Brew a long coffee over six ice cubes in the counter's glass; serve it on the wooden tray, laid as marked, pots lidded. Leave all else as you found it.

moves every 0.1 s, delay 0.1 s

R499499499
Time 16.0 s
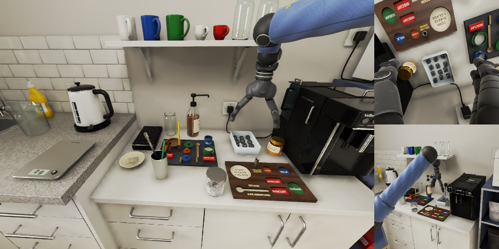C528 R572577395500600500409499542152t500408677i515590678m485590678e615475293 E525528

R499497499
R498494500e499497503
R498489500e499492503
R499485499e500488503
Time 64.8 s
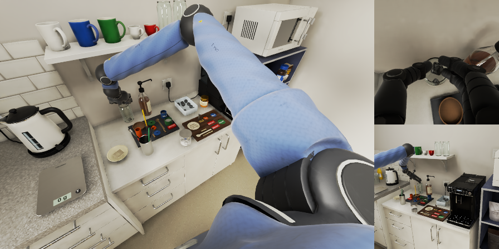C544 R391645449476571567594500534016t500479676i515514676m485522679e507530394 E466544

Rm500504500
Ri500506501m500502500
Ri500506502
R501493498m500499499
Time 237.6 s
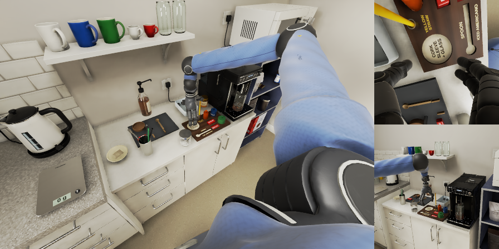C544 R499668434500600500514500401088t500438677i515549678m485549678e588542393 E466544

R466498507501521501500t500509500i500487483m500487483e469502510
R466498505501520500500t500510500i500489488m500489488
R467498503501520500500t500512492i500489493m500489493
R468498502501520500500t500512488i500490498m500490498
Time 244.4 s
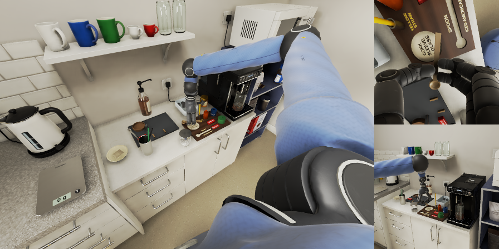C544 R509669423500600500523500403003t500485658i515511660m485511660e605544386 E466544

R536517486499475500500
R522518490499482500500e515507492
R510517495500489499500
R502509498
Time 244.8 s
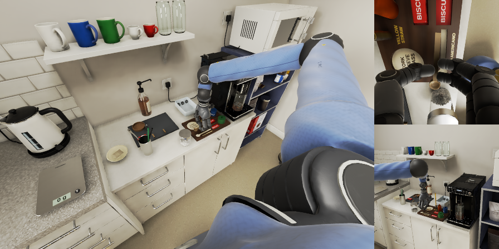C544 R522677419500600500553500415003t500485658i515511659m485511660e613547383 E466544

R500502498500499500500
R500498498
hold
R500498498
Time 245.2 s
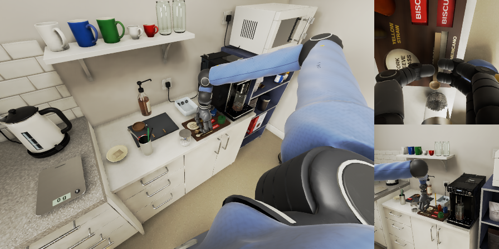C544 R522679418500600500555500417003t500485658i515511659m485511660e613548382 E466544

R504502494
R507506490
R506510491
R502510495
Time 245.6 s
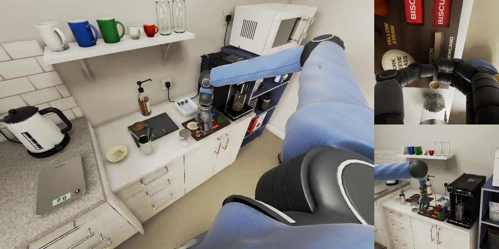C544 R524681416500600500555500416003t500485658i515511659m485511660e615549381 E466544

R500506498e502507500
hold
hold
hold
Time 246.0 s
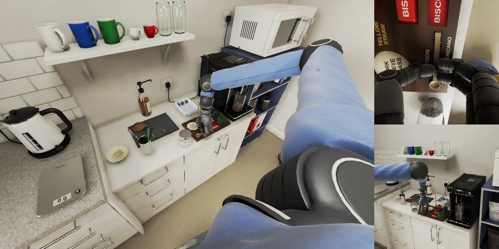C544 R525685415500600500555500416003t500485658i515511659m485511660e615552381 E466544

Ri500498499m500499500
Rt500501500i500499500
Rt500499500i500501500m500501500
Rt500497500i500502500m500502500
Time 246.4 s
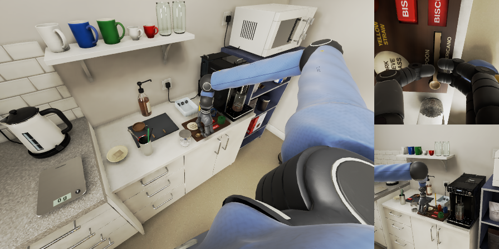C544 R525684415500600500555500416003t500485658i515511660m485511660e615552381 E466544

Rt500496500i500504500m500504500
Rt500494500i500509500m500509500
Rt500495500
hold
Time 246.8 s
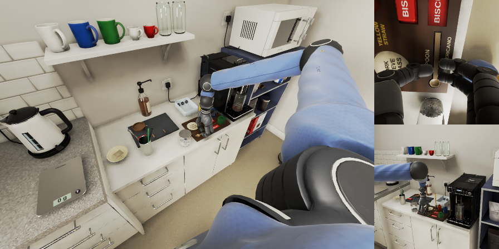C544 R525684415500600500555500416014t500480658i515517660m485517660e615552381 E466544

hold
hold
hold
hold
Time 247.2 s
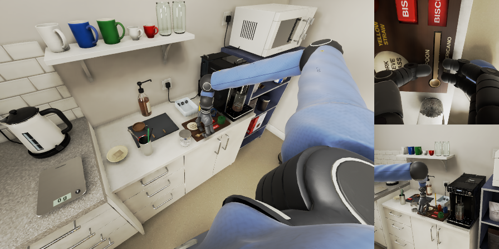C544 R525684415500600500555500416020t500478658i515520660m485520660e615552381 E466544

hold
hold
R500496499
R500487499
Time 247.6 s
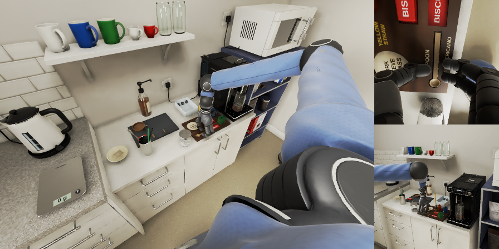C544 R525684415500600500555500416020t500478658i515520660m485520660e616552381 E466544

R499476499
R499472498
R500475498
R500485499
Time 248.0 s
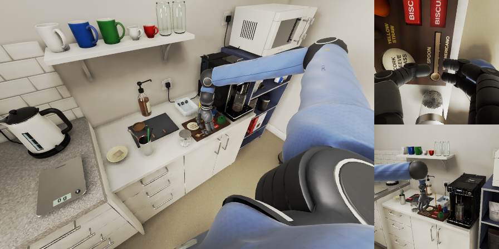C544 R525675415500600500555500416020t500478658i515520660m485520660e618549380 E466544

hold
hold
hold
Rt500500501i500501501m500500501
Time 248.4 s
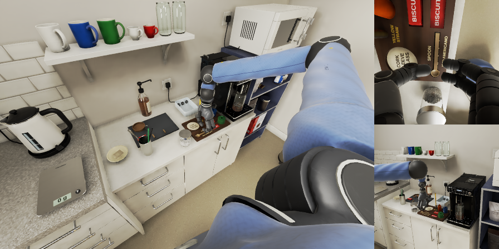C544 R525673415500600500555500416020t500478658i515520660m485520660e618549380 E466544

Rt500492508i500508508m500508508
Rt500473518i500530519m500530518
Rt500447519i500547519m500547518
Rt500442510i500554510m500554510
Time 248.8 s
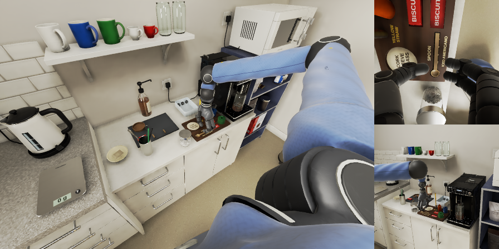C544 R525673415500600500555500416056t500461673i515539675m485539674e618549380 E466544

Rt500462501
Rt500480496i500520498
Ri500511497m500511497
Rt500495498m500507498
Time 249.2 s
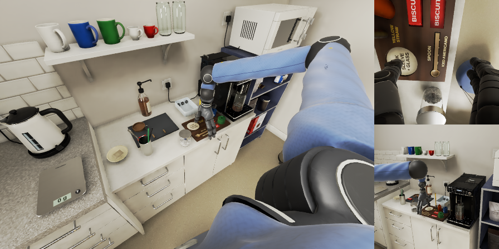C544 R525673415500600500555500416151t500411678i515585680m485584680e618549380 E466544

R500496499t500503500i500498499m500499499
R499486499t500512500i500489500m500489500
R497474499500501500500t500512500i500488500m500489500
R490469500t500510499i500489499m500490499e495490502
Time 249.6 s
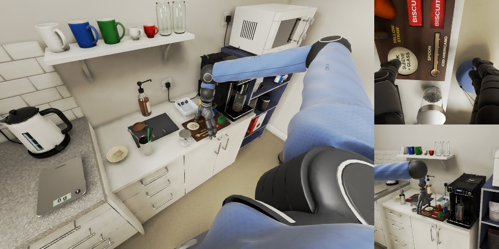C544 R524670416500600500555500416141t500417677i515581679m485581679e619548379 E466544

R479469501500502499500t500507499i500490499m500490499e486486508
R463476503499503499500t500506500i500489500m500489500e466484518
R449484506499503499500t500506500i500488500m500488500
R440491507499503499500t500507500i500494500m500495500
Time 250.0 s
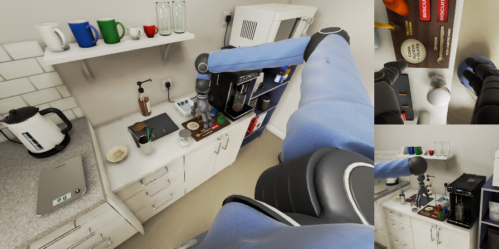C544 R512658417500600499552499414119t500426677i515568678m485568678e605540386 E466544

R437497507499504499500t500508500i500495500m500495500
R437502506500504500500t500508500i500497500m500496500
R437504506500504501500t500498500m500497500e440500519
R438506506500504500500t500501500i500494500m500494500e440499516
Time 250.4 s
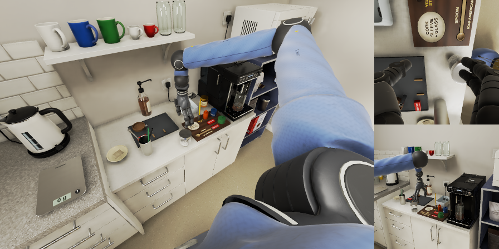C544 R486658420502600497547497412103t500435677i515561678m485561678e579538395 E466544

R437507506501505500500t500503500i500499500m500499500
R436509505501505501500t500503500i500499500m500499500
R437509506501504501500t500504500i500502500m500502500
R438509506501504501500t500502500
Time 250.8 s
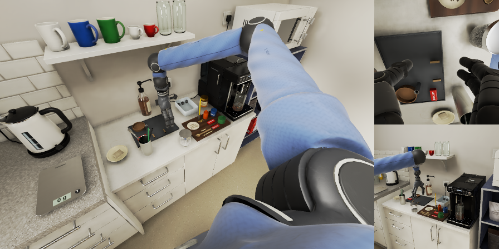C544 R458662423502600497540497408100t500436677i515558678m485559678e551540400 E466544

R439508506502504501500e441510502
R438508506502504501500e439510499
R439508506502504501500e439512496
R442510506502503501500e441514493
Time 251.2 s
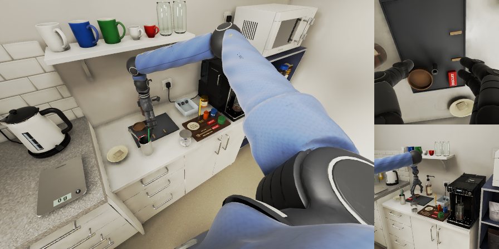C544 R431667426501600497534497406099t500438677i515560678m485560678e524545399 E466544

R449511506502503501500e447514491
R465514504502502501500
R483513502502501501500
R495508501
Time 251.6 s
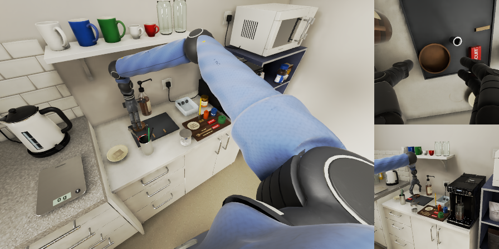C544 R413672429501600499531499405099t500438677i515560678m485560678e509549396 E466544

hold
hold
hold
R504504499
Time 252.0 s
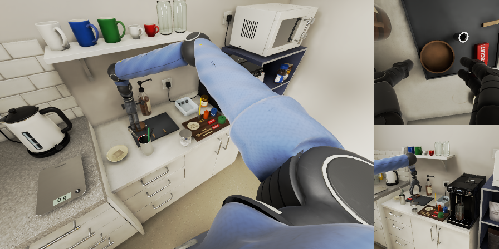C544 R412674429500600500531500405099t500438677i515560678m485560678e508549396 E466544

R508510500
R507514500
R503514499
R500508498
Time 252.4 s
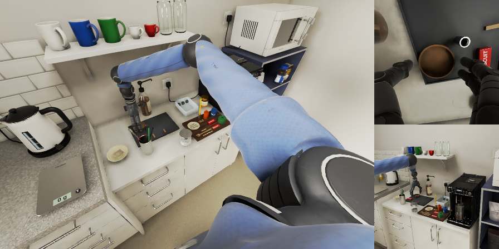C544 R414679429500600500531500405099t500438677i515560678m485560678e509553397 E466544

R499502498
hold
hold
Rt500509500i500491500m500492500
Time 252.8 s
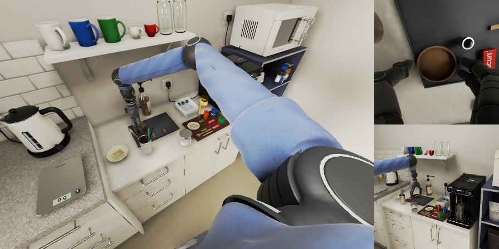C544 R414680429500600500531500405099t500438677i515560678m485560678e509554397 E466544

Rt500512500i500488500m500488500
Rm500489500
Rt500506500m500495500
Rt500499500i500499500m500501500
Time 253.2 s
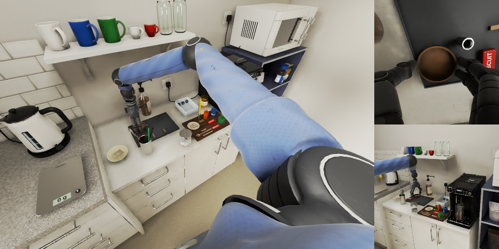C544 R414680429500600500531500405080t500448677i515551678m485550678e509554397 E466544

Rt500503500i500496500m500498500
Rt500506500i500494500m500496500
Rt500507499m500495500
Rt500509499i500492500m500494500
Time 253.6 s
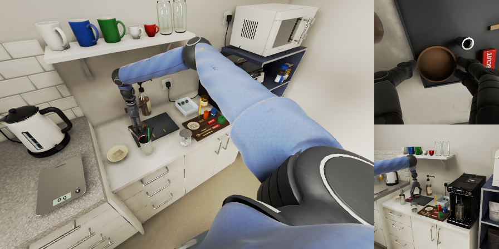C544 R414680429500600500531500405079t500448677i515550678m485549678e509554397 E466544

Rm500494499
Rm500493499
Ri500492499
hold
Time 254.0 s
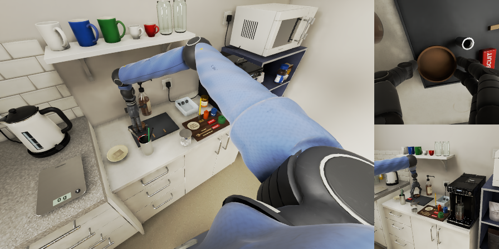C544 R414680429500600500531500405078t500448677i515550678m485548678e509554397 E466544

R500492498
R500481498
R500473492
R501471483
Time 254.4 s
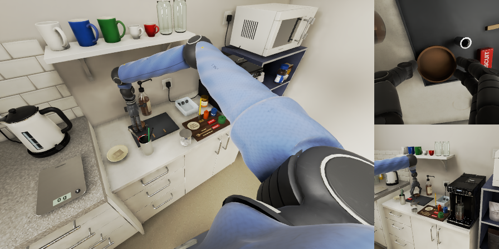C544 R414676429500600500531500405078t500448677i515549678m485548678e511550397 E466544

R505473476
R513480473
R523487478e524492504
R534492487e533494505
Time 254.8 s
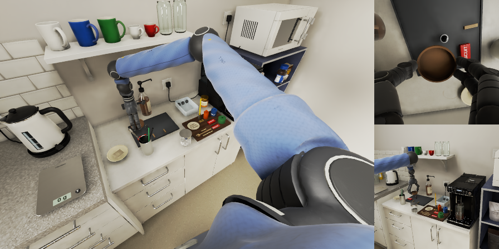C544 R418666419500600501531501405078t500448677i515549678m485548678e520544399 E466544

R546495497e543496505
R557497506
R561498513
R562499516
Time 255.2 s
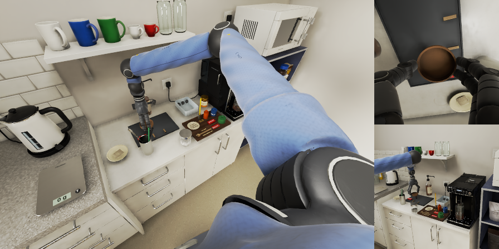C544 R439664420500600500531501405078t500448677i515549678m485548678e543542401 E466544

R562500517e553499498
R562500518
R562500517
R564502515
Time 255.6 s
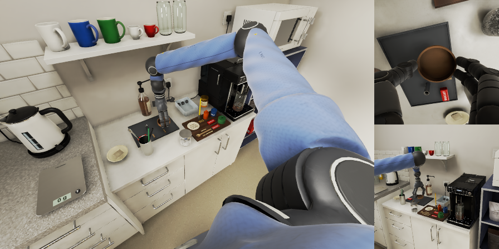C544 R466666428500600500531500405078t500448677i515549678m485548678e566543399 E466544

R564502512e551502489
R563503509
R559505505
R551507501
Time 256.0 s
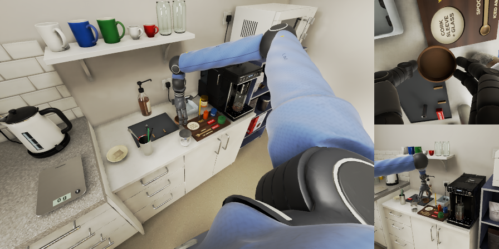C544 R493668433500600500531500405078t500448677i515549678m485548678e589544393 E466544

R538510499
R523513498
R511511498
hold
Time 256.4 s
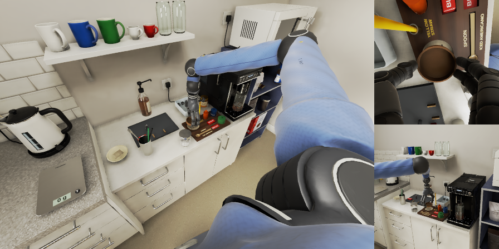C544 R508673434500600500531500405078t500448677i515549678m485548678e598548390 E466544

R500500498
hold
hold
R499505498
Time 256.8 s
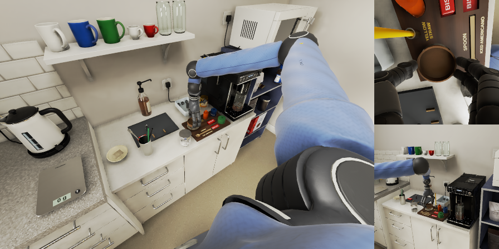C544 R508674433500600500531500405078t500448677i515549678m485548678e598548390 E466544

R498512497e494505503
R499514497e496503502
R500510498e498505501
R500504499e499506501
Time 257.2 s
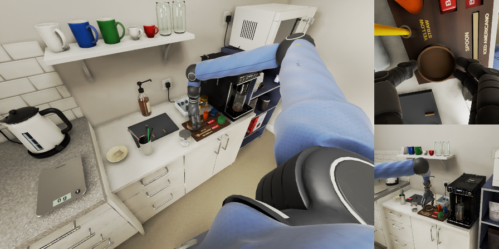C544 R508679433500600500531500405078t500448677i515549678m485548678e597549391 E466544

Re499503501
hold
hold
Rt500506500i500494500m500496500
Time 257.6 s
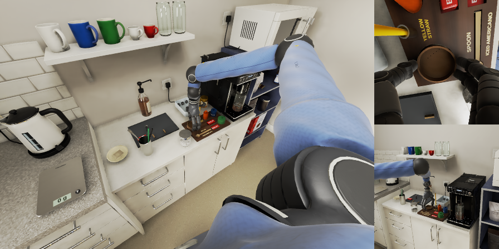C544 R508680433500600500531500405078t500448677i515549678m485548678e596550391 E466544

Rt500502500i500498500m500499500
Rt500499500i500501500m500501500
Rt500498500i500502500m500502500
Rt500497500i500504500m500504500
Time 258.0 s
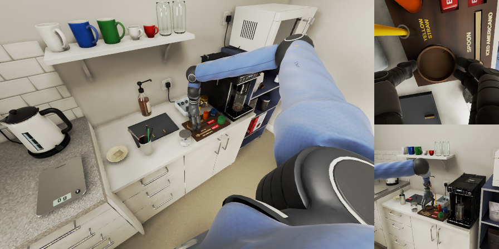C544 R508680433500600500531500405080t500446677i515550678m485549678e596550391 E466544

Rt500496500i500505500m500505500
Rt500494500i500507500m500509500
Rt500497500i500507500m500509500
Ri500506500m500508500
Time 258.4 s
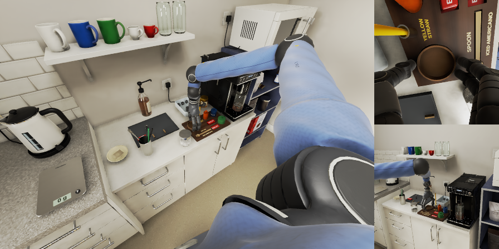C544 R508680433500600500531500405091t500441677i515555678m485555678e597550391 E466544

Ri500504500
R500497498
R500491499
R499485499i500499500m500498500
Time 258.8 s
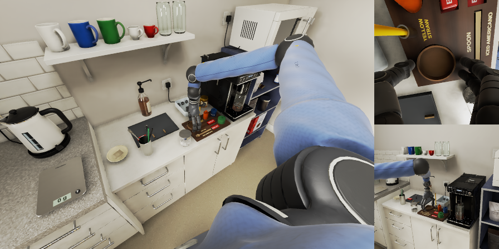C544 R508680433500600500531500405096t500441677i515560678m485561678e597550390 E466544

R499487499i500498500m500497500
Rm500497500
Ri500498500m500498500
hold
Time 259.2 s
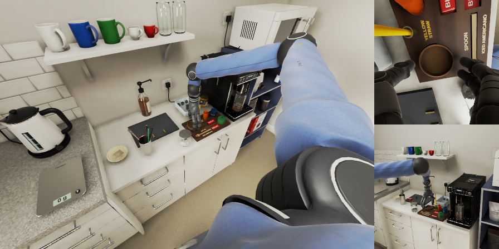C544 R508676433500600500531500405094t500441677i515558678m485558678e598549390 E466544

R499497498t500502500i500496500m500495500
R496488497500500499500t500510500i500488500m500487500
R490480496499500498500t500510500i500488500
R474478493499499496500t500509500i500488500m500488500e472487510
